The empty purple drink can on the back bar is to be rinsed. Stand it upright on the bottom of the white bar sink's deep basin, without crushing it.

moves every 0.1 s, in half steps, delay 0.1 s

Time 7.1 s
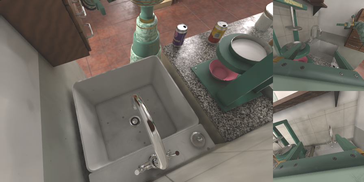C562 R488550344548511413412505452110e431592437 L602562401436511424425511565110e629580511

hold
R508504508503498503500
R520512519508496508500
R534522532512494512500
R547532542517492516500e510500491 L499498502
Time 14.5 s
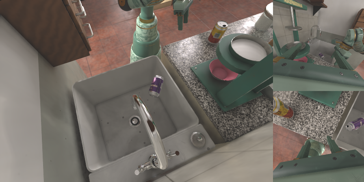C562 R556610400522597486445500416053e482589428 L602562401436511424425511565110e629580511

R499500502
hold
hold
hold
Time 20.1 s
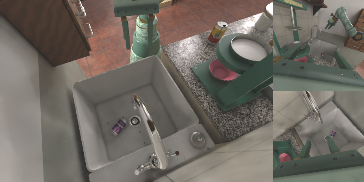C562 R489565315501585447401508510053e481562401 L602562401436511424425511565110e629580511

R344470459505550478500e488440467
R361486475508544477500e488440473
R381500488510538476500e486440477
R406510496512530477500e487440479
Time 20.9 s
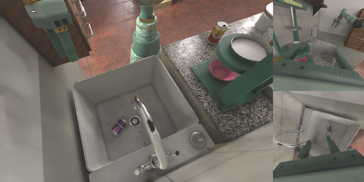C562 R449566309513592462425534556053e475536391 L602562401436511424425511565110e629580511

R518512503510498478500e492454494
R530506502509496480500e493458497
R537500501506494481500e493460497
R540494498503492482500e492464499
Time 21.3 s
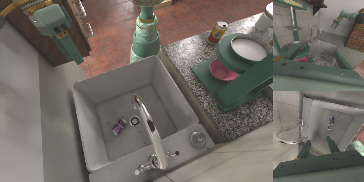C562 R455568309528590468429542557053e473527390 L602562401436511424425511565110e629580511

R540490498502490486500e495470502
R536488498500492489500e494474498
R529488497500492491500e494482499
R522490499501494494500e495484502
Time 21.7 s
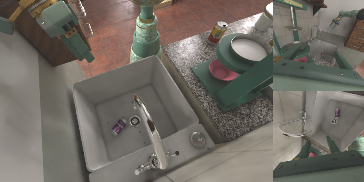C562 R463566308539588471430548552053e472521390 L602562401436511424425511565110e629580511

R515492500500496496500
hold
hold
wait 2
R500504500e501508498 Le503504499
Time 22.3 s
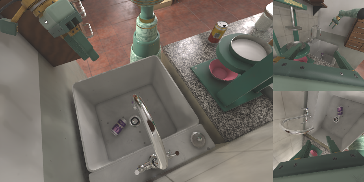C562 R465565308541587472430550551053e471520390 L602562401436511424425511565110e629580511

R500508500e504516502 L499498502
R499512502e503520499 Le508508497
R500516500e503524497 L500496500e510508498
R499520502e503528497 Le511510496
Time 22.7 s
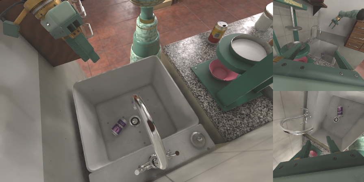C562 R465567308541587472430550551053e472524390 L602562401436511424425511565110e630581511

R499524502e505532498 Le511514496
R500526500e506536496 Le513516495
R500530500e506538496 Le516516494
R500534500e506540496 L500496500e517518492
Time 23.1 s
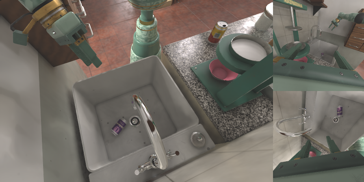C562 R465573308541587472430550551053e473532389 L602562401436511424425511565110e633584509

R500536500e507544494 Le517520492
R499538502e509546495 Le517520492
R499540502e509546495 Le517520492
R500542500e509548495 Le517518490
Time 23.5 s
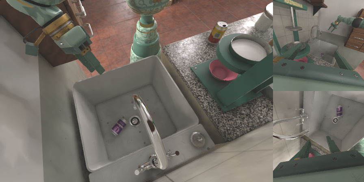C562 R465582308541587472430550551053e475542388 L602562401436511424425511565110e637589507

R500542500e509550493 Le517518490
R500542500e509548493 Le517518490
R499544502e509548493 Le517518490
R499542502e509548493 Le516518489
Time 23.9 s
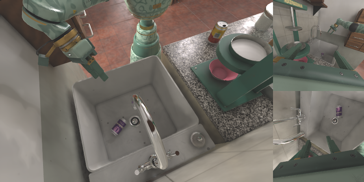C562 R465592308541587472430550551053e478553386 L602562401436512424425511565110e641592505

R500536500e509544493 Le516518489
R500536500e509544493 Le516518487
R499538502e512546492 Le516518487
R499538502e512546492 L500498500e514518487
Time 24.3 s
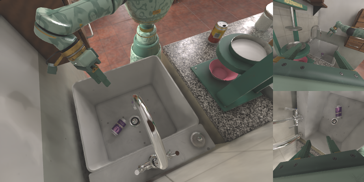C562 R465601308541587472430550551053e480563385 L602562401436512424425511565110e644596503

R499536502e510544491 Le514518487
R500534500e510542491 Le514518487
R500530500e510540491 Le514518487
R499526502e510538491 Le513518486
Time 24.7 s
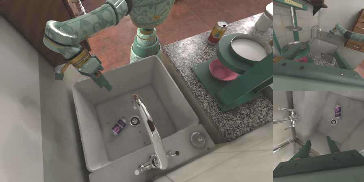C562 R465608308541587472430550551053e482570383 L602562401436512424425511565110e647599500

R499524502e509534493 Le510516487
R499520502e507526494 L499500502e508512491
R499514502e504522495 Le507508494
R499512502e503518497
